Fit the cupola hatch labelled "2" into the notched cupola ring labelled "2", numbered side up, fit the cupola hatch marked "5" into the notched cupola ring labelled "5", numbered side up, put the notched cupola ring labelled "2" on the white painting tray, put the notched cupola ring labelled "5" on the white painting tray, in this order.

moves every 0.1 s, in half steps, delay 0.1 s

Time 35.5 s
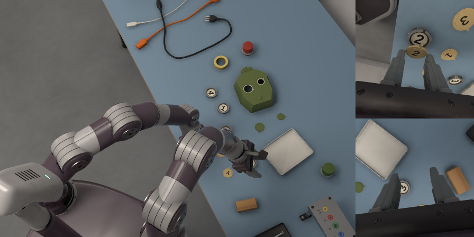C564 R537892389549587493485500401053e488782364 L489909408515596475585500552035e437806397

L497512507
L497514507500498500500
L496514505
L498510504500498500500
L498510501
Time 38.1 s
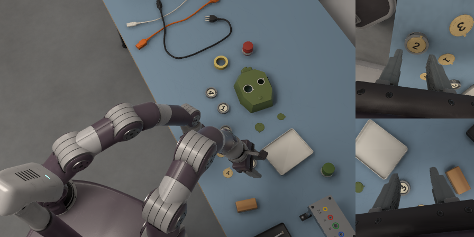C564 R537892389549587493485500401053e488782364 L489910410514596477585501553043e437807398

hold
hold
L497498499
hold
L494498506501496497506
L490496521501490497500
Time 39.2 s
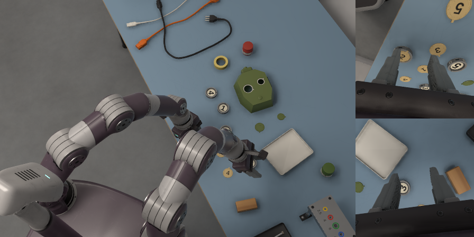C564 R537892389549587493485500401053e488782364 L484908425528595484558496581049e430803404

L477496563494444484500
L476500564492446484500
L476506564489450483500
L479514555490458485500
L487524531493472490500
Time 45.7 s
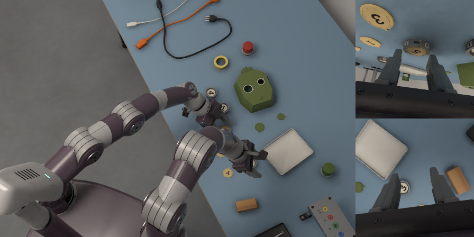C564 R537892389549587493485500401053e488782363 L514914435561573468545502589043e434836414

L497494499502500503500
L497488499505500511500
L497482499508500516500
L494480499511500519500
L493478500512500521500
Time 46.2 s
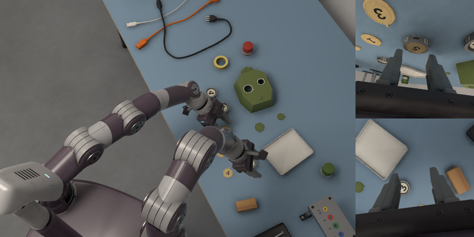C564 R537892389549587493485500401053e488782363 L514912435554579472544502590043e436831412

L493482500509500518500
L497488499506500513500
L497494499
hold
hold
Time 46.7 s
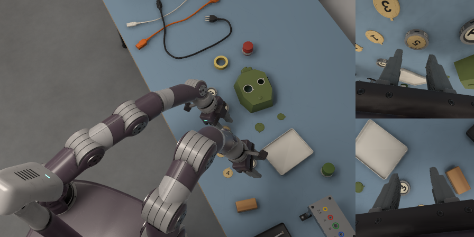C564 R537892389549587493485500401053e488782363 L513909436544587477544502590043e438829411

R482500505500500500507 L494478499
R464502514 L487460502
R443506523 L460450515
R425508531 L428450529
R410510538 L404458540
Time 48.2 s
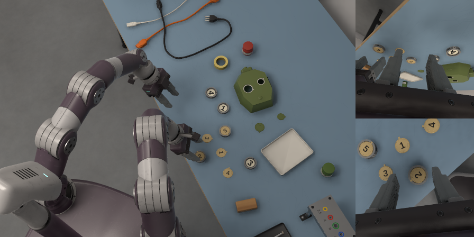C564 R486908412550586492485500401060e459798384 L465892457545586477544502590043e411801422

hold
hold
hold
hold
hold
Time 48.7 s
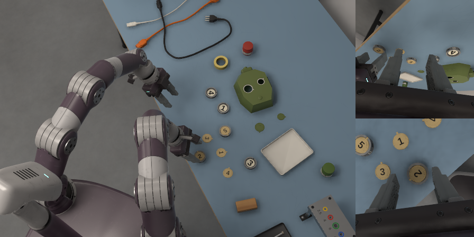C564 R486910412549587492485500401060e459798385 L465892457544587477544502590043e411801422

R502500499 L503498498
R503500498
hold
hold
hold
R507514493
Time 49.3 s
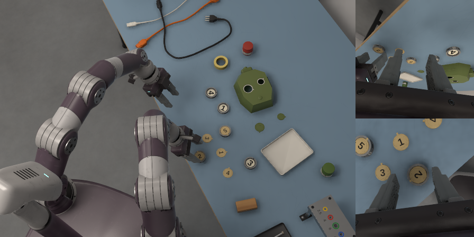C564 R487910412549587492485500401060e459798385 L465892457544587477544502590043e411802422

R516530487
R515528490
R511516495
R507510496
R502506496
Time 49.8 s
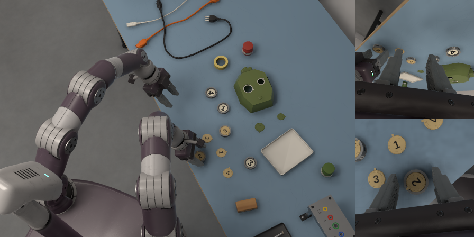C564 R490917410549587492485500401060e461803386 L465892457544587477544502590043e411801422

hold
R500498500
R500498500500500500480
hold
hold
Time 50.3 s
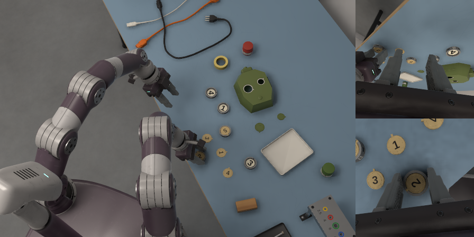C564 R490917410549587492485500401045e461803386 L465892457544587477544502590043e411802422

hold
R499498498500500500493
R499498498500500500504
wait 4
R501480497
R503460498
R509440496
R524428496
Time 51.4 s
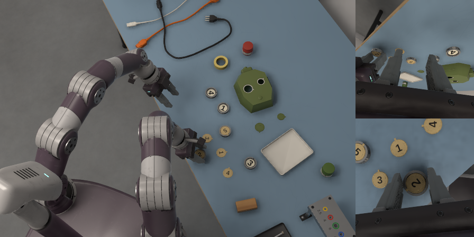C564 R491909410549587493485500401045e462797383 L465892457544587477544502590043e411802422

R557434496
R590450495
R608472496
R615488493
R616496494
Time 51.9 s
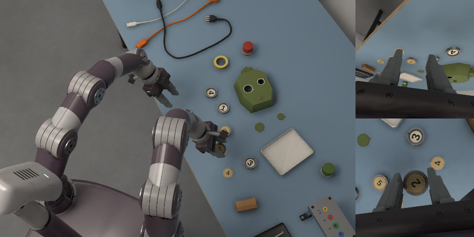C564 R514898409548587492485499401045e476789378 L465892457544587477544502590043e411802422

R618496493
R616496494
R616498494
R616504494
R612512495
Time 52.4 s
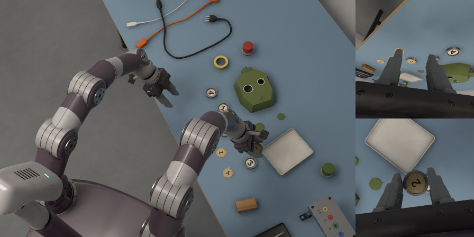C564 R546899408548587492484499401045e495794376 L465892457544587477544502590043e411801422

R590530495
R564546496
R532550498
R507540500
R497522499501500497500
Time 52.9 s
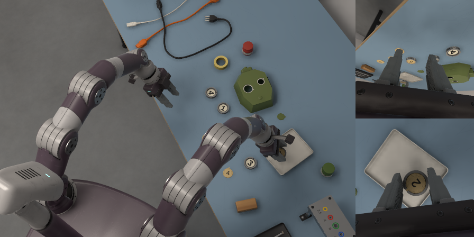C564 R561910408548587492484500401045e505805378 L466892457544587477544502590043e411801422

R497508499
hold
hold
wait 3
R496496498
hold
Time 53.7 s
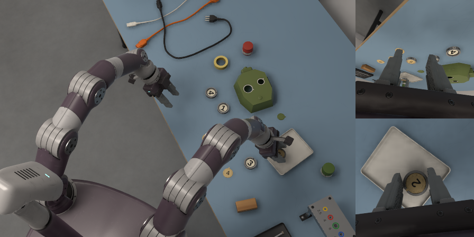C564 R561911408549587492484500401045e505806378 L465892457544587477544502590043e411801422

R497498499
R497498499
hold
R500502500
R506512501
R506518501
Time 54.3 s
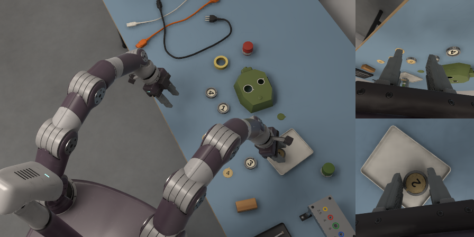C564 R561912408549587492484500401045e505808379 L465892457544587477544502590043e411801422

R503516501
R500512500
R499508498
R499504498
R499502498
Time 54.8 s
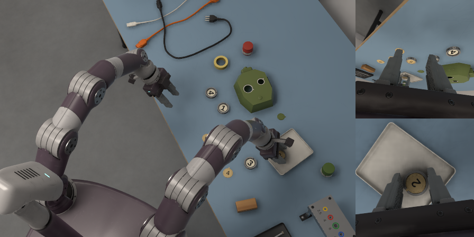C564 R562916408549587492484500401045e506811379 L465892457544587477544502590043e411801422

hold
R497500499
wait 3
R499500498500500500510
R499500498500500500508
hold
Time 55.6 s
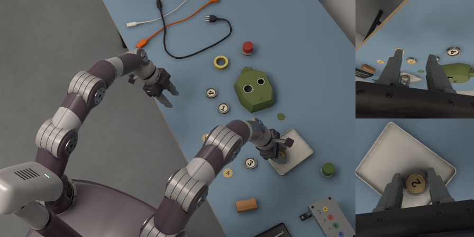C564 R562917408549587492484500401055e506811379 L465892457544587477544502590043e411802422

L499498498
R496490498
R494478499
R493468500
R492466498
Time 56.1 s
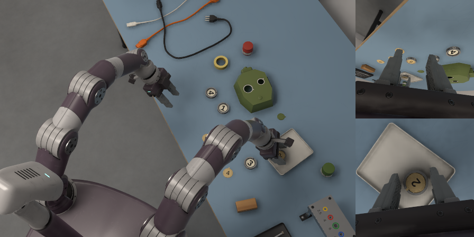C564 R561914408549587492485500401053e505808379 L466892457544587477544502590043e411801422

R493474500
R497486499
hold
hold
hold
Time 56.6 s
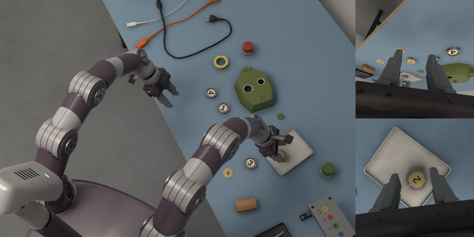C564 R561910409549587492484500401053e505806378 L466892457544587477544502590043e411802422

R496478498500500500507
R489460502
R465452516
R437456532
R411470547
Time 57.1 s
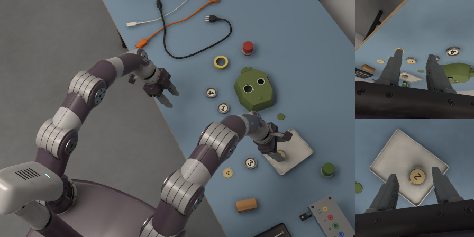C564 R556902411549587492484500401060e499798378 L466892457544587477544502590043e411802422

R398486556
R392496558
R394500557
R392502555
R395508556501500502500
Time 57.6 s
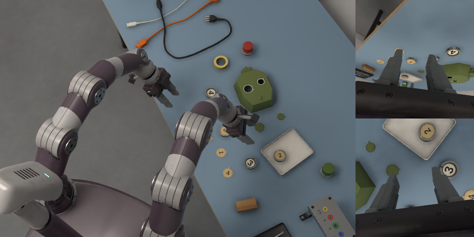C564 R529899426550586492484500401060e482799387 L466892457544587477544502590043e411802422

R408526549
R428544536
R458550521
R486544507
R497526499
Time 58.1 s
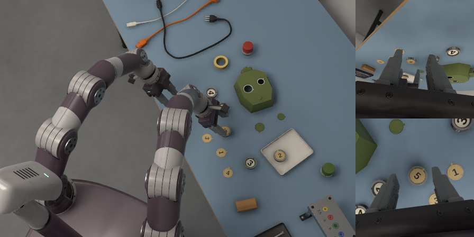C564 R510908436549587492484499401060e474809394 L465892457544587477544502590043e411801422

hold
hold
hold
R508514494
R517528489
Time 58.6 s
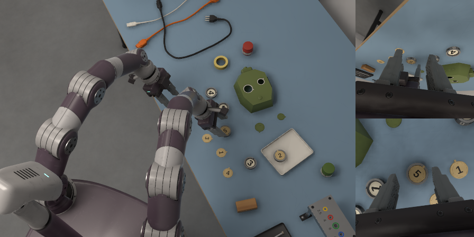C564 R510911436549587492485500401060e474810394 L465892457544587477544502590043e411801422

R517528489
R511518495
R505510497
R503504498
hold
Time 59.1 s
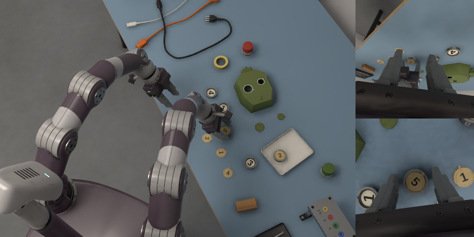C564 R514917435549587492484500401060e476814395 L465892457544587477544502590043e411801422

hold
R499498498500500500480
hold
hold
hold
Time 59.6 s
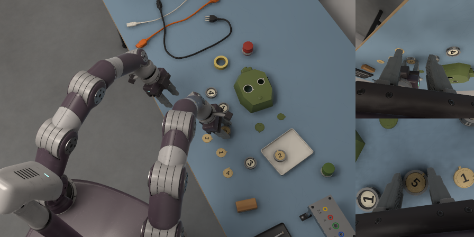C564 R514917435549587492484500401044e476814395 L465892457544587477544502590043e411801422

hold
R499498498500500500493
R499498498500500500504
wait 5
R501498497
hold
R501498497
hold
hold
R499482498
R501462497
R507442496
R516432492
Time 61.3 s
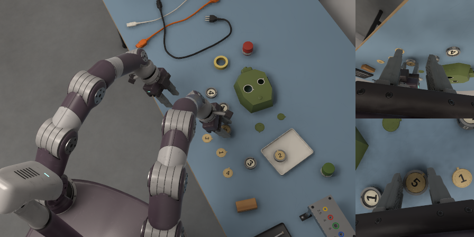C564 R514912435549587492485500401044e476808393 L465892457544587477544502590043e411801422

R543432486500500500500
R572444478
R594464471
R600484467
R603494467
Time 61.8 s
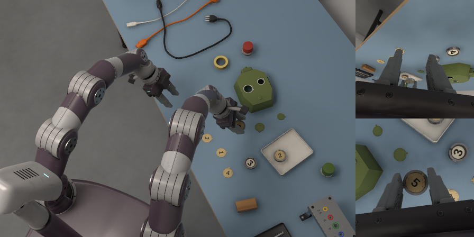C564 R531898429548587492485500401044e487799386 L465892457544587477544502590043e411802422

R603498467
R603498467501500497500
R603498467
R603504467
R597516469
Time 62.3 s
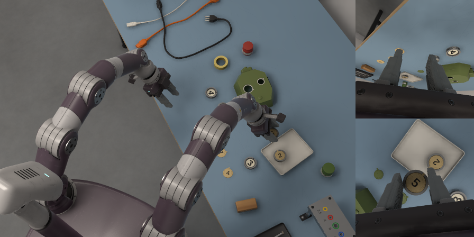C564 R560898421548587492484500401044e503804381 L466892457544587477544502590043e411801422

R575534476
R549548484
R523546494
R506538498
R497522499
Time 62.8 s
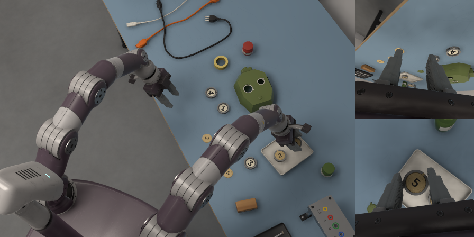C564 R575909416549587492484500401044e511815380 L466892457544587477544502590043e411801422

hold
hold
hold
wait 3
R496498501
hold
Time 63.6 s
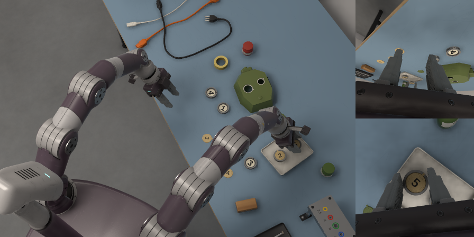C564 R575911416549587493485500401044e511816381 L466892457544587477544502590043e411801422

hold
hold
R499506498
R499514498
R497516499
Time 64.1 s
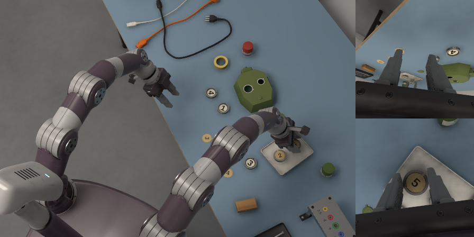C564 R575913417549587492484500401044e512817381 L466892457544587477544502590043e411801422

R497514499
R496510498
R499506498
R499502498
R499500498
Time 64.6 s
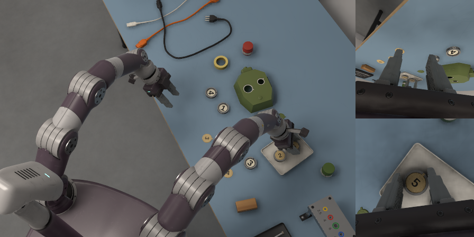C564 R575916417549587493485500401044e512820381 L466892457544587477544502590043e411801422

R497500499
hold
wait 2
R498498497500500500510
R498498497500500500508
hold
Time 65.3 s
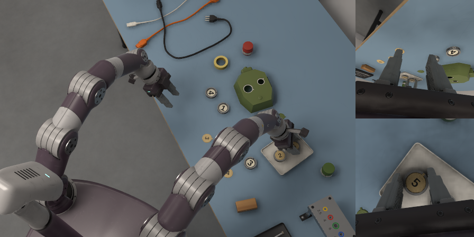C564 R575916417549587492485500401054e512820381 L466892457544587477544502590043e411801422

hold
R496488501
R493474500
R490452499
R486428500
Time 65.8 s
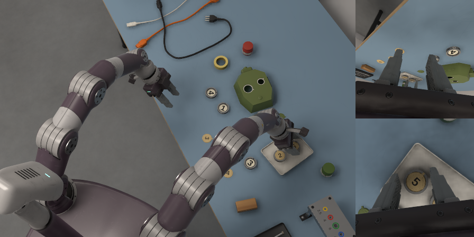C564 R574913417549587493485500401052e511815381 L466892457544587477544502590043e411801422

R484414501
R484410501
R486420500
R487442499
R492466498
